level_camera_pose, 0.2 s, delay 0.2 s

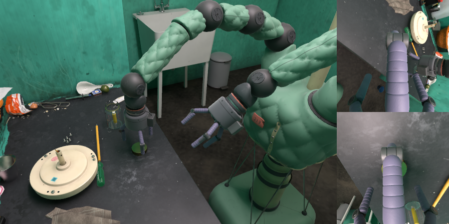R -106 613 632, 1 100 0, -67 0 -74, 102. L 73 482 513, -72 67 -17, -65 -74 -16, 102. Camera 1452, 0 60 80, 100 0 0
R474653408501600500433500426102 L518620378428567483435426484102

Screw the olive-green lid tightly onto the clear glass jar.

R474659408500600500436500423102
